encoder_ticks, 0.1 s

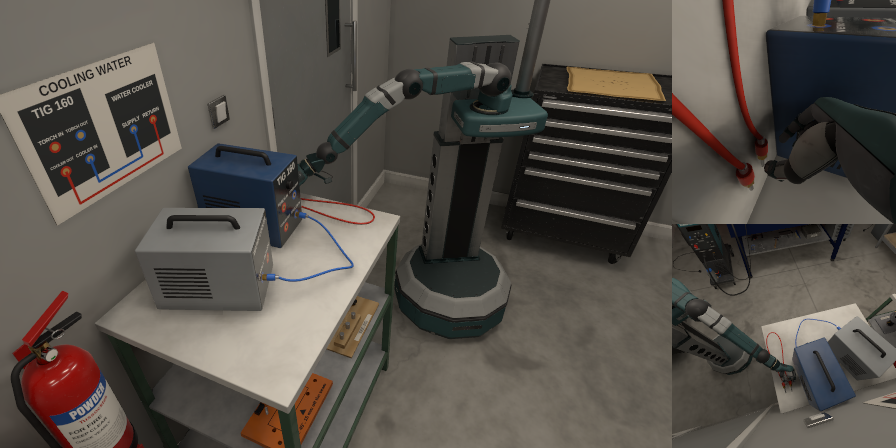R joints 75 79 52 -11 -64, 247 -803 890, -38 -68 -63, 87 -49 1, 20, tips 15 22 124, 15 71 125, 6 43 74. Torso joints 720. Base. Camera 1586 -656 1725, -81 4 -59, 7 100 -3
2904,2945,2634,1925,1324,20,15,22,124,15,71,125,6,43,74,720,0,0,2048

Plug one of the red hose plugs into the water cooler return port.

2904,2950,2629,1925,1325,17,15,25,124,15,68,125,6,43,74,720,0,0,2048
